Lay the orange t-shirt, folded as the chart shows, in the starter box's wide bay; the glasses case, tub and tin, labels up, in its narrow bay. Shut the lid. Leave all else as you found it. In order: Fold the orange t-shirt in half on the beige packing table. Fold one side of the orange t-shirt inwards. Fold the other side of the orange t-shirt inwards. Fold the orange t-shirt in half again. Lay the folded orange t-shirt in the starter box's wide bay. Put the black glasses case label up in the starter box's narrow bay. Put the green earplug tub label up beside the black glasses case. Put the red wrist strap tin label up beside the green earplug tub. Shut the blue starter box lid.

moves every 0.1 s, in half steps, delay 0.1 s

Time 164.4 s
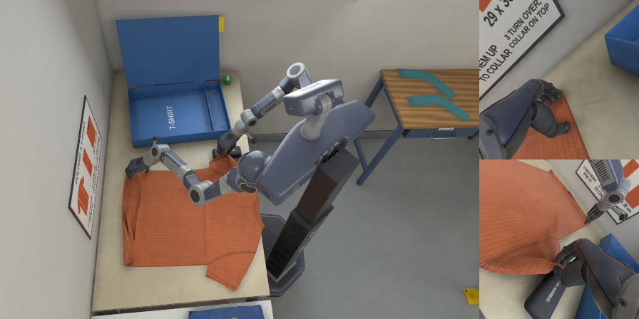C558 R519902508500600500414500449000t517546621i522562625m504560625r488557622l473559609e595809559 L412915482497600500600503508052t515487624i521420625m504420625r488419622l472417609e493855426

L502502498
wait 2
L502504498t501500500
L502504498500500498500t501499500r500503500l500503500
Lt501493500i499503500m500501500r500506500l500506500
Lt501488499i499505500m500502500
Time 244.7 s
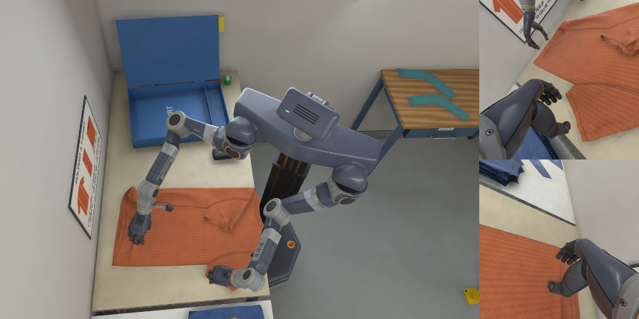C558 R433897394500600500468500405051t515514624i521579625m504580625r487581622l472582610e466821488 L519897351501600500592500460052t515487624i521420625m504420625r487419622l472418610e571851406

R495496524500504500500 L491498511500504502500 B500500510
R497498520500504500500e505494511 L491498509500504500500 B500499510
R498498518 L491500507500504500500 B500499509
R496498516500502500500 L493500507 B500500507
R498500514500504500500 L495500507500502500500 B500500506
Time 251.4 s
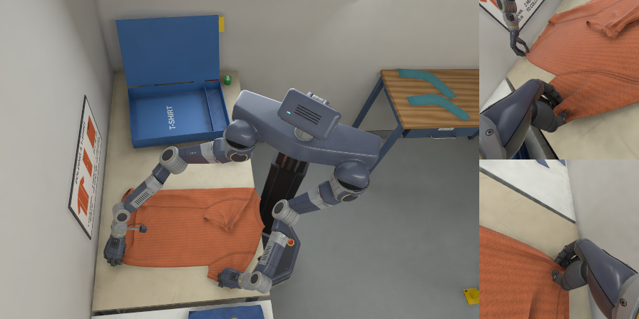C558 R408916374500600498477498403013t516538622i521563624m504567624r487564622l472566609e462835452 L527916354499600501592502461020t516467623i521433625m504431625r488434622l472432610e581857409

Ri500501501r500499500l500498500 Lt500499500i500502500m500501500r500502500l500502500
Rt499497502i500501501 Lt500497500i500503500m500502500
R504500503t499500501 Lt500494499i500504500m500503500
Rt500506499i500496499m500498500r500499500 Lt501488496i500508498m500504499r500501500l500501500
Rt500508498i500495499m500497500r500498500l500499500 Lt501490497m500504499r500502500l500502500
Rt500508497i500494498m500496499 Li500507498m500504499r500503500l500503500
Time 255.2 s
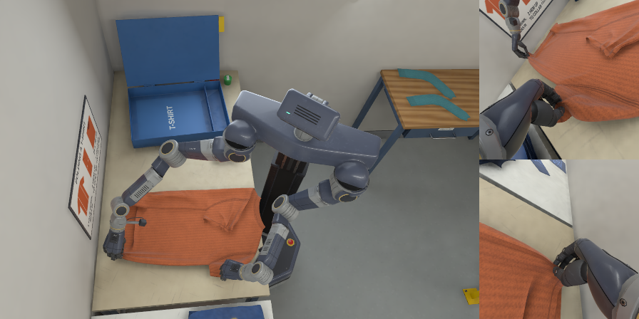C558 R409909377500600496481496402000t516544622i521559626m504559625r488554622l472556609e461833459 L527904360499600500592501461000t516454621i520440625m504443624r488446622l472444609e581857415

R503492506 L504484517
R503496504500498500500 L502488512e495494507
R504498503500498500500
Rt502524488
hold
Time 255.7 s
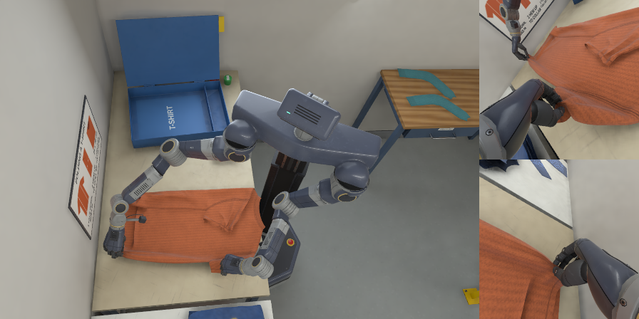C558 R409907379499600495484495401000t517544622i522559625m504558625r488553622l472556609e461833460 L527900363500600500592500461000t516454621i520440625m504443624r488446622l472444609e581857418

Rl500499500
Rm500491496
R502498502
hold
L504498501
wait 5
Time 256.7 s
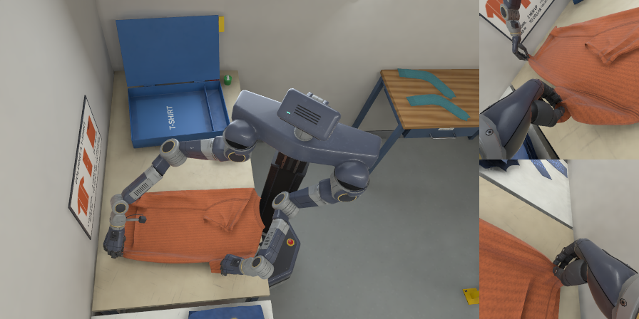C558 R409908379499600495484495401000t517544622i522559626m504558625r488553622l472555609e461833460 L527900363500600500592500461000t516454621i520440625m504443624r488446622l472444609e581857418

R502494502 L503492508
R502492502498498500500 L502484514
R503490506 L501476522
R503490508498496502500 L500472530
R501488508498494502500 L499468536
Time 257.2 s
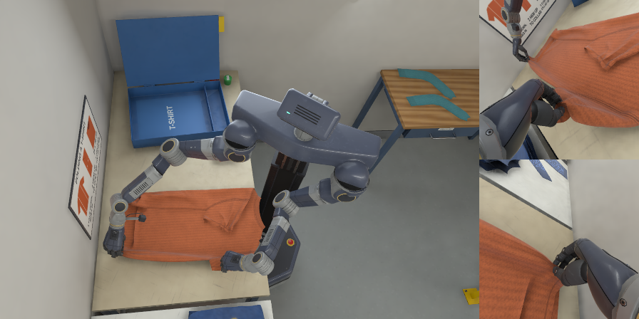C558 R409906379499600494485494401000t517544622i522559626m504558625r488553622l472555609e461833461 L527896367500600500592500461000t516454621i520440625m504443624r488446622l472444609e582857420

R501488508498494500500 L499466538
R501488508498496500500 L499468540
R503490510496496499500 L499472540e503498525
R503490510496494501500 L499474542
R502490512496494501500 L498474544
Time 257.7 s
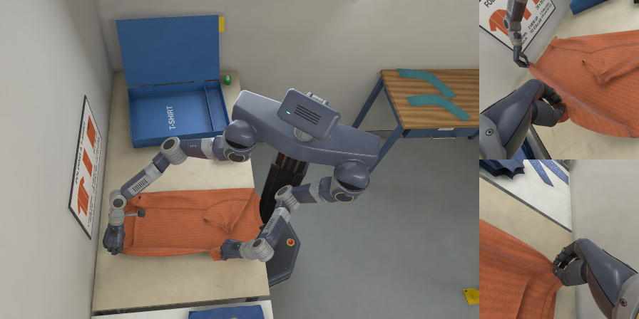C558 R408904382499600491490491401000t517544622i522559626m504558625r488553622l472555609e462833463 L526888377500600500592500461000t516454621i520440625m504443624r488446622l472444609e585858426

R502490512494494501500 L498476544
R502490512494494499500 L498478546m500506498
R500492514494494499500 L498480548
R500492514494496501500 L498484548l501501500
R502496514494496501500 L498490548498500500500r500501500
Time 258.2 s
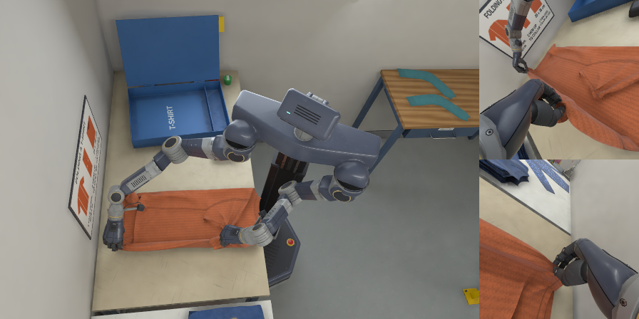C558 R408902385500599486496486401000t517544622i522559626m504558625r488553622l472555609e463834465 L525882389500600500592500461000t516454621i520440625m504444624r488446622l472444609e589859432

R502496512494494499500 L498496548e535516507
R500498514494494499500 L499504550496500499500e549524494
R502500514494494501500 L500512548492498499500e556526487
R502502514492494501500 L497516550492496499500e557526481
R500504516492494499500 L497520550492496501500e554526469
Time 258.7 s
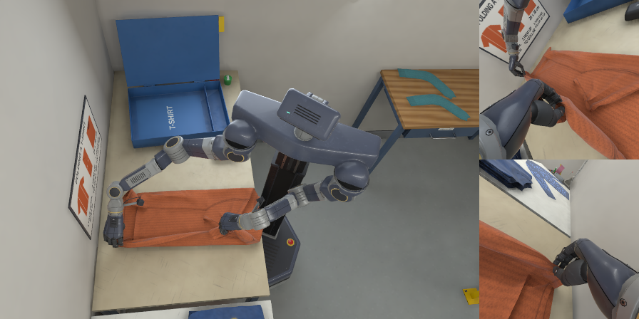C558 R408902388500598480501480402000t517544622i522559626m504558625r488553622l472555609e464836466 L523883402501600495592497462000t516454621i520440625m504444624r488447622l473445609e600863433

R500506516494494499500 L498522546492498501500e551522462
R502504514494494501500 L500524544492498499500e541516463
R502504512494494501500 L501526542494496499500e534512470
R500506512494496499500 L501528542494496501500e527510475
R500508512494496499500 L501532540494496501500e525508479
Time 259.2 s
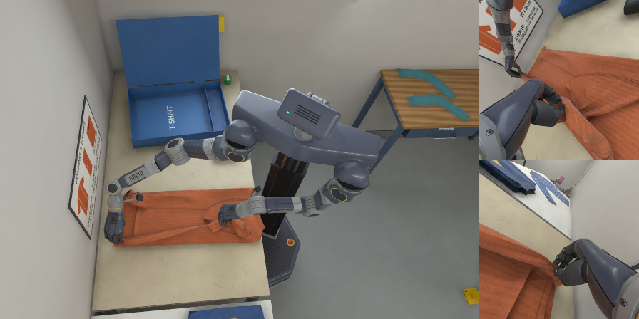C558 R407904391502597474506474404000t517544622i522559626m504558625r488553622l472555609e465837465 L522890414502599488594494465000t516454621i520441625m504444624r488447622l473445609e612869424

R500508514494494499500 L501534538494496501500e519504480
R500508514494494499500i498482493 L500532534494498501500e514502484
R501508510494496499500 L500532528494498501500e508502485
R503506508496496501500 L501526522496498499500e506502489
R503502504496498501500r500499500 L502518516498498500500
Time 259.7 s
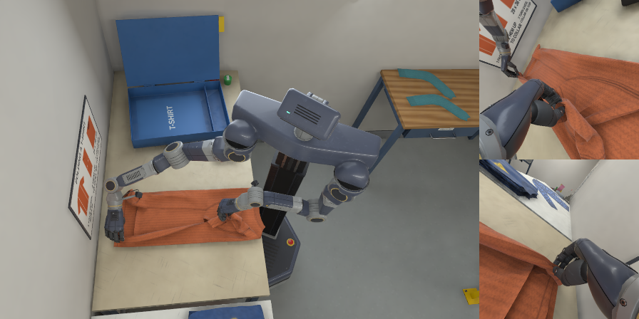C558 R407907394504595469510469406000t517544622i521559626m504558625r488553622l472555609e464838460 L522899423502598482595492468000t516454621i520441625m504444624r488447622l473445609e618870419

L501508508
R504500503
hold
hold
hold
hold
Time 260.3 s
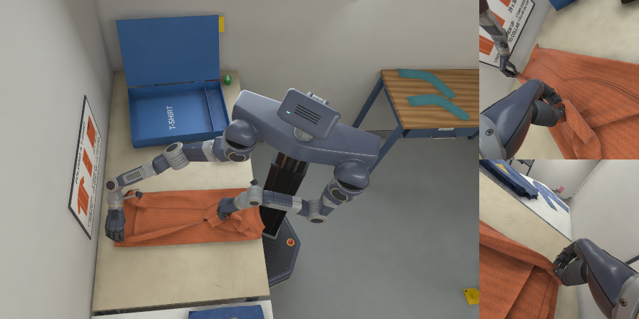C558 R407907394504594467511467406000t517544622i521559626m504558625r488552622l472555609e464838460 L522901424502598482595492469000t516454621i520441625m504444624r488447622l473445609e618870418

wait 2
R502498502 L504504503498500500500
R501498504 L501508504
R501500506 L501512506
R501500508 L501514506e501502490
R501502508 L503518506498500500500
R501502510 L501520506
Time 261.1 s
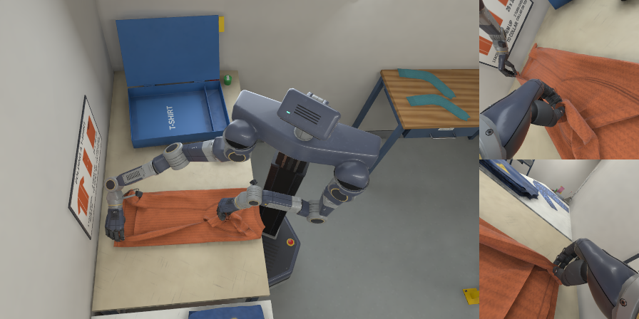C558 R406908396504594467511467406000t517544622i521559626m504558625r488552622l472555609e464838459 L521903425503598481595491469000t516454621i520441625m504444624r488447622l473445609e618870417

R503502508 L501520510
R503502508 L501518508
R503502506 L501512504498500502500
R501500504 L504508503e499500490
R501498504504500501500t501517492i499485494m501493497r500501500l500501500 Lt502485493i501514495m500504498r500499500l500499500
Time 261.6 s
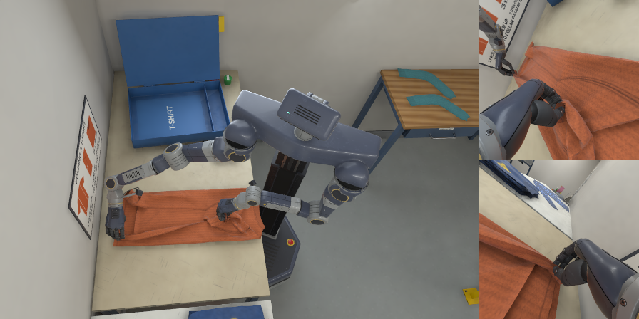C558 R406909398503594467511467406000t517544622i521559626m504558625r488552622l472555609e464838459 L521908427503598479595491469000t516454621i520441625m504444624r488447622l473445609e619870417

R503498504508500501500t499502499i500494498m500498499r500505500l500505500 L502500502t500501500i501506498m500499500r500495500l499495500
R503498506510500501500t498492502i500499499m500501500r500507500l500506500 Lt499511503i501500500m500496501r500493500l500495500
R503498506510500501500t498488502i500502500m500503500r500508500l500507500 Lt498514503i500498500m500495501r500492500l500494500
R501498506510500501500t498488502m500504500l500505500 L502498502t499515502i500494500m500494501r500494500l500493500
R503498506510500501500i500504500r500504500l500504500 Lt500507500i500496500l500495500e495500493
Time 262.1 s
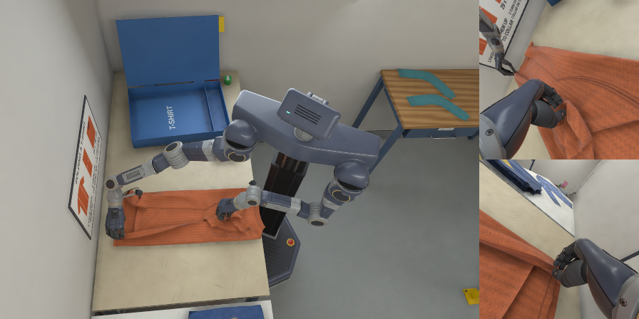C558 R406910399503596474511474404006t515538624i521559625m504559625r488559622l472561609e464837460 L521909427502598479595491469007t515463624i521441625m504441625r488440622l473440609e619870415

R503498506510500501500t500496500i500503500m500503500r500503500l500504500 L502498502t500505500i500495500m500495500r500495500l500494500
R503498504510500501500t501498500i500503500m500503500r500503500l500504500 L502498500
R503500504510500501500t501497500i500504500m500504500r500504500l500504500 Lt500505500i500495500m500495500r500494500l500495500
R501500506508500501500r500504500l500503500 Ll500496500
R501498506510500501500t500496500i500504500m500504500r500504500l500503500 L504498503t500505500i500495500m500495500r500495500l500495500
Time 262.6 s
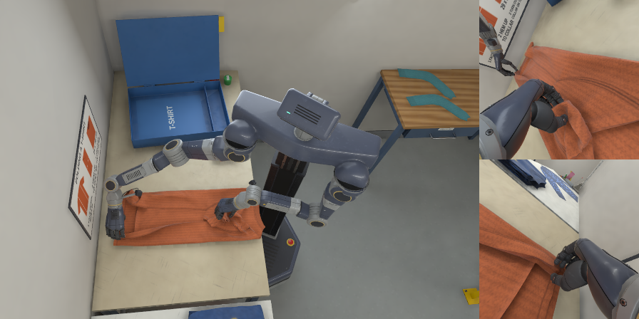C558 R406910400502599483511483402020t515529625i521564625m504565625r487565622l472567609e464836462 L521908427502598479595491469024t515473624i521434625m504434625r488433622l473431609e619870414

R503498504510500501500i500503500r500503500l500503500
R503498504510500501500t500496500i500504500m500504500r500504500l500504500e494488503 L502498502t500505500i500495500m500495500r500495500l500495500
R501498506510500501500t500497500i500503500e492486501 L502498502
R501498506510500501500t500496500i500504500m500504500r500504500l500504500 L502498502t500506500i500494500m500494500r500495500l500494500
R503500504508500501500 Lt500504500i500496500m500496500l500496500
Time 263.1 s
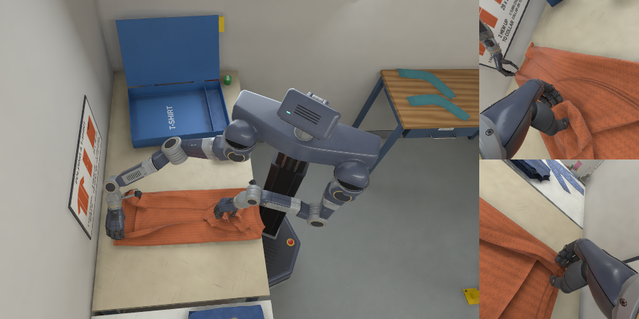C558 R406910402501600492511492401031t515524625i521570625m504570625r487571622l472572609e462834463 L521908427502598479595491469038t515479624i521427625m504427625r488426622l472424610e619870415

R503500504508500501500t500495500i500504500m500504500r500504500l500504500 L502498502t500506500i500494500m500494500r500494500l500494500
R501498506510500501500 L502496502r500496500
R500500512 L504492503502500502500
R502502516504500501500 L504488501
R502504518 L504486499502500502500
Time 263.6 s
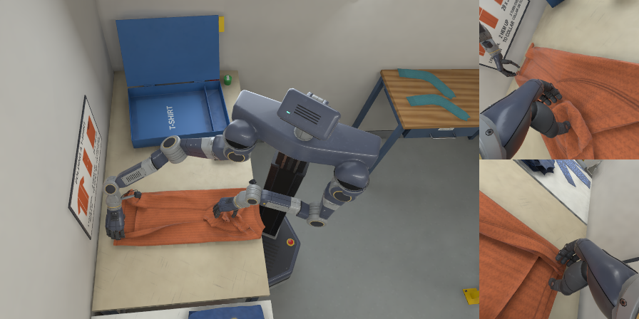C558 R405911404500600500511500401041t515519625i521575625m504575625r487575622l472577609e462832464 L521907428502598480595492469052t515486624i521420625m504420625r488420622l472417610e619870414

R502502516502500500500 L502484498503500504500
R502502518 L503486496
R502502518502498500500 L504486497502500502500
R500502518504500501500 L504486497504500503500
R500498518 L503486496503502504500
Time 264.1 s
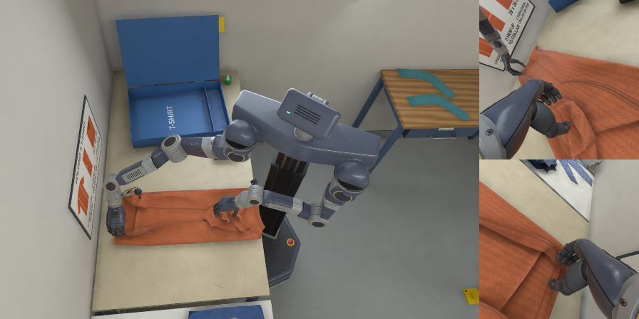C558 R405912409500600502512502401041t515518625i521575625m504575625r487576622l472577609e462833465 L521903427499598482595495469052t515486624i521420625m504419625r487419622l472417610e620870414

R502498518502500502500 L503486496
R502498516 L504486497501500504500
R502498518502500500500 L505486495503500504500
R500496518 L503486492
R501496510502500500500 L503490496502500502500
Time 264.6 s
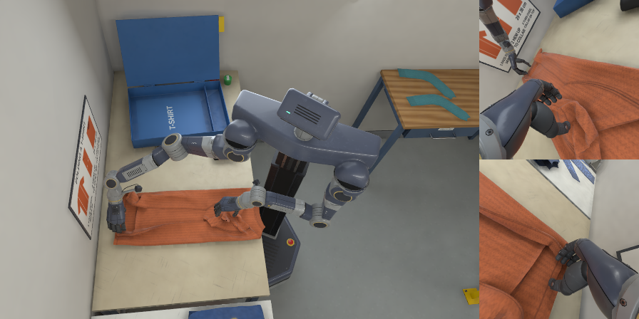C558 R404913413499600504512504401041t515518625i521575625m504575625r487576622l472577609e463833467 L521900426495599484595500468052t515486624i521420625m504419625r488419622l472417610e622870413

hold
hold
R506490497t500501500 L503500490502500500500
R513482490500502500500t500503500r500498500l500499500 L505500480504500501500
R518474482t500502500i500499500m500499500e501490520 L504498470508500503500
